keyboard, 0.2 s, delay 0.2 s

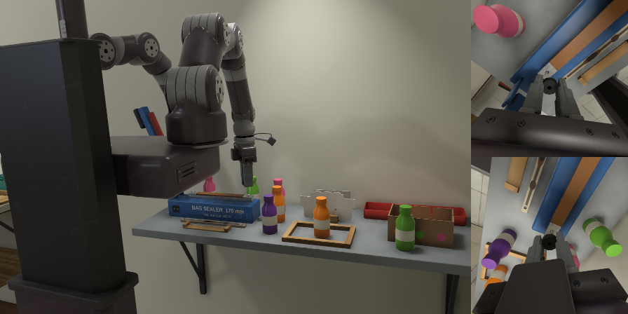R 18 340 1270, 0 100 0, -22 0 98, 23. L -174 340 1351, 0 100 -1, 21 0 -98, 23. Base. Camera 472, -1 20 98, 100 6 0

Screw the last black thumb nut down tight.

R> d1 r1 w1 q8 x6 L> d1 r1 w1 q8 x6
